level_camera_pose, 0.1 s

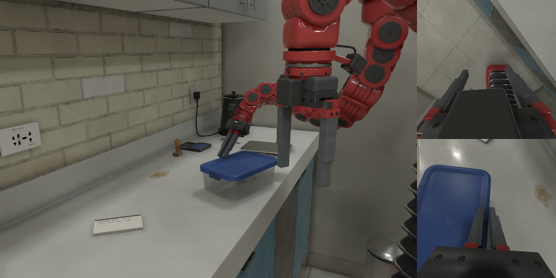R 47 361 1163, -48 74 -47, -70 -1 71, 11. L 139 173 484, 0 100 0, -41 0 91, 80. Camera 463, 0 25 97, 100 1 0
R512590541452574453430499571011 L535543371500600500459500591080

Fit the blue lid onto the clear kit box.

R512590541452574453430499571027
